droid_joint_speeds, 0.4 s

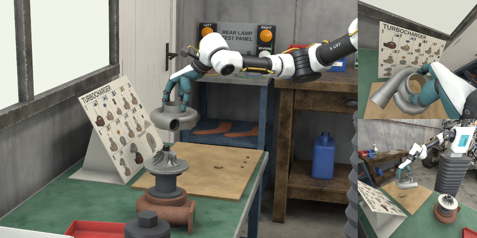R joints 3 62 100 28 -81 84, 442 -589 235, 19 7 -98, 34 -94 0, 60, tips 15 15 124, 23 91 127, 6 91 126, -10 43 56, -22 42 51. Torso joints 442. Base. Camera 1161 1075 655, -39 -89 -25, -92 40 2

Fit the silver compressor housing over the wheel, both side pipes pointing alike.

[0.51, -0.48, 0.08, -0.08, -0.21, -0.86, 0.53, 0.000, 0.000, 0.000, 0.000, 0.000, 0.000, 0.000, 0.000, 0.000, 0.000, 0.000, 0.000, 0.000, 0.000, 0.000, 0.000, 0.000, 0.000, 0.000]
